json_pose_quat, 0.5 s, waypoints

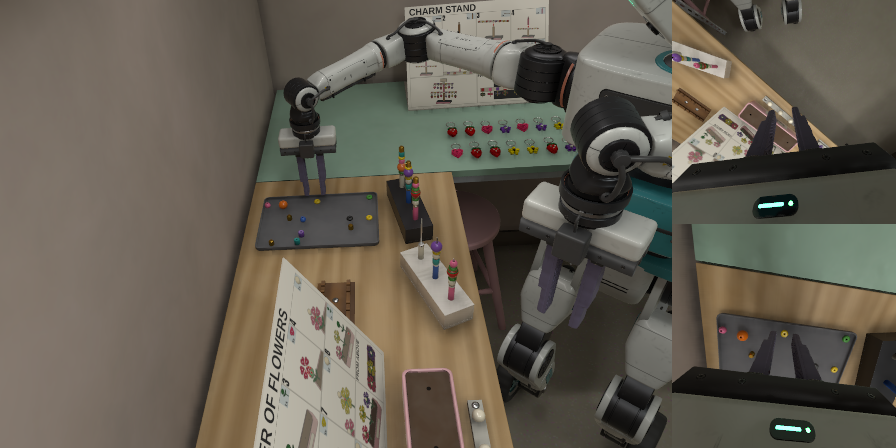R 296 -662 48, 0 0 -100, -64 77 0, 29. L 520 20 298, 0 0 -100, 0 100 0, 30. Base. Camera 1020 138 864, -53 -54 -66, -66 75 -9
{"right": {"position": [0.296, -0.662, 0.048], "rotation": [0.002, 0.338, -0.941, -0.001], "gripper": 0.029}, "left": {"position": [0.520, 0.020, 0.298], "rotation": [0.000, -0.001, 1.000, 0.001], "gripper": 0.030}, "base": [0.000, 0.000, 0.000]}

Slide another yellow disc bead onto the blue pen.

{"right": {"position": [0.296, -0.661, 0.031], "rotation": [0.001, 0.339, -0.941, 0.001], "gripper": 0.028}}
